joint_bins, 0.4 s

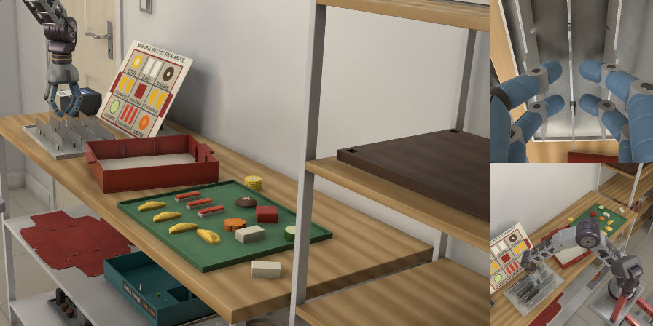R joints -39 30 102 0 48 42, 731 349 96, 0 0 -100, 100 -5 0, 15, tips 18 -15 147, 18 15 146, -18 15 146, -18 -15 146. Torso joints 345. Base. Camera -39 -1715 657, 55 78 -31, 82 -57 4

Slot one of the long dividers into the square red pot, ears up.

128 133 130 128 121 128 30 128 128 128 128 128 128 128 128 128 128 128 128 128 128 128 128
